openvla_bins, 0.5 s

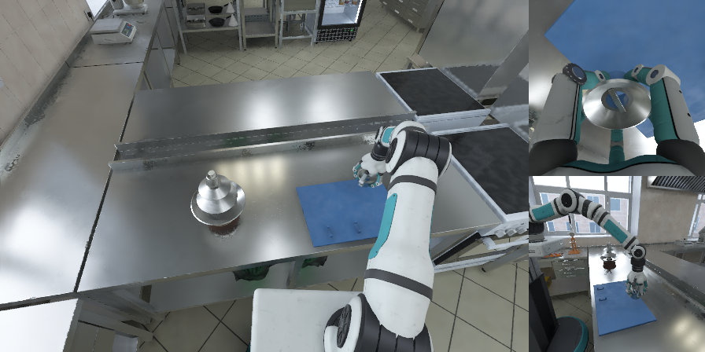R 450 15 1078, 0 63 78, -98 14 -11, 43, tips 0 -29 146, 27 -9 145, 18 24 147, -17 24 146, -29 -9 146. Base. Camera 1794, 0 -63 -78

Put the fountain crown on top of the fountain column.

78 123 105 128 128 128 46 128 128 128 128 128 128 128 128 128 128 128 128 128 128 128 128 128 128
